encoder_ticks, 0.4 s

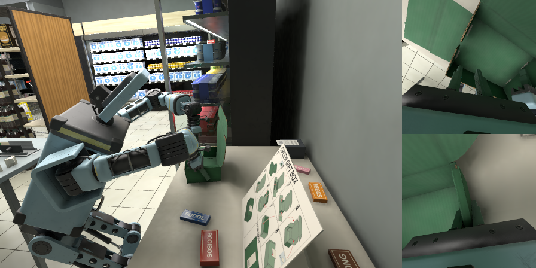R joints 137 13 -111 101 -107 77 -77, 558 -44 29, 44 -14 -89, -21 -98 5, 13. L joints 147 32 -110 94 -70 82 -117, 543 162 113, -1 1 -100, 10 -100 -1, 29. Torso joints 311. Base. Camera 386 -962 604, 16 92 -35, 98 -20 -7
3607,2198,781,3192,829,2924,1166,13,3719,2407,793,3116,1249,2985,714,29,311,0,0,2048

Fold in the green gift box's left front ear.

3599,2194,767,3197,807,2918,1180,11,3734,2408,751,3063,1273,2972,1084,86,311,0,0,2048
